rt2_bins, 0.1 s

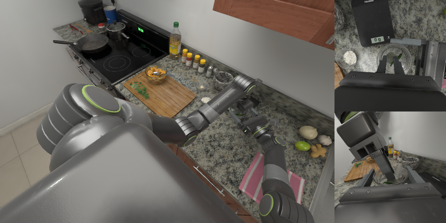R 655 100 1068, 34 94 0, 94 -34 0, 90. L 657 107 1060, 32 -12 -94, -34 -94 0, 20. Camera 109 53 1631, 41 42 -81, 71 -70 0

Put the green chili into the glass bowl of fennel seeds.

0 128 128 128 128 128 128 69 127 128 135 128 128 128 209
